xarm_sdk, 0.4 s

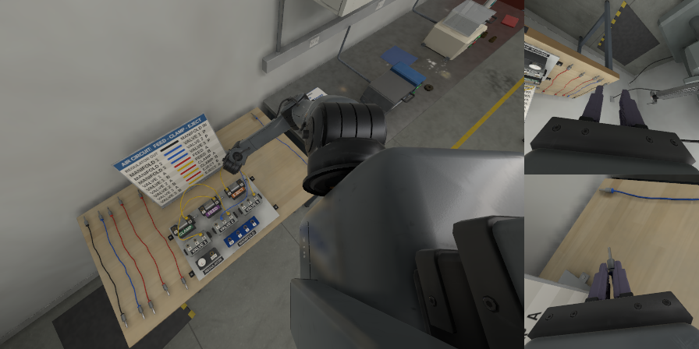R 309 -556 76, -1 -71 -70, -97 17 -16, 12. L 301 277 215, 68 -1 -73, 19 97 16, 31. Base. Head -87 67. Camera 163 -58 966, 2 -39 -92, -100 -5 0
right.set_servo_cartesian([309.2, -555.9, 76.3, -167.5, -43.9, -108.4])
right.set_gripper_position(111)
left.set_servo_cartesian([301.3, 276.9, 215.1, 167.7, 41.7, 160.9])
left.set_gripper_position(282)
base.move(0.0, 0.0, 0.0)
head.move(-87.0, 67.2)

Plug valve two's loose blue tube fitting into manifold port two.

right.set_servo_cartesian([325.6, -496.2, 154.6, -149.2, -15.5, -125.2])
right.set_gripper_position(0)
left.set_servo_cartesian([301.2, 276.8, 215.1, 167.6, 41.7, 160.9])
base.move(0.1, 0.0, 0.0)
